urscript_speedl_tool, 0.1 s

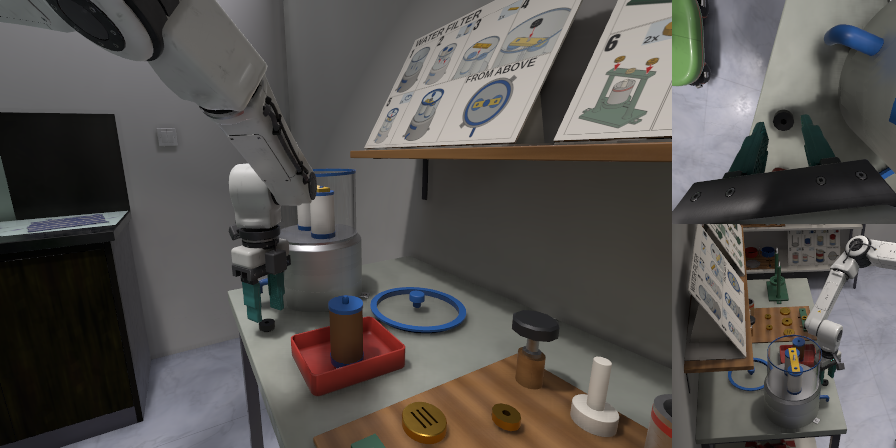R -137 277 557, 0 100 0, 58 0 82, 44. Camera 321, -1 22 98, 100 3 0

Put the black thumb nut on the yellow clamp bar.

speedl(in_tool([-0.001, -0.002, 0.074, 0.00, 0.00, 0.00]), a=5)
rq_move(149)
